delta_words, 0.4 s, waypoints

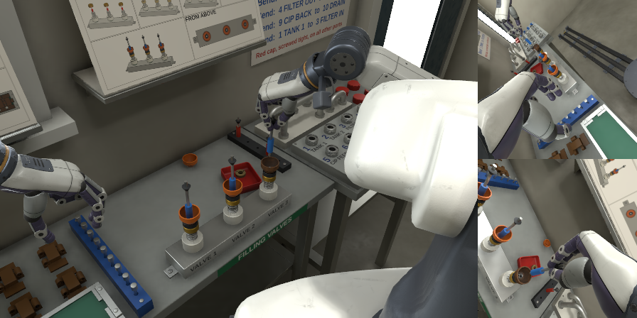R 73 439 693, -3 97 25, -95 -11 30, 0, tips 15 40 124, 24 51 125, 7 53 125, -10 42 58, -22 41 53. L -259 447 410, 0 100 -1, -84 -1 -54, 53, tips 15 -13 125, 24 -81 126, 6 -81 126, -10 -40 66, -22 -39 59. Base. Camera 1484, 0 61 79, 100 0 0

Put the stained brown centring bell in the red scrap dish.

R right 11 up 1 away 26 open 1t500503499i499498500m500498500r500499501l501499501 L right 27 up 12 away 22 cw 2 close 1t500500500i500500500r500500500l500500500
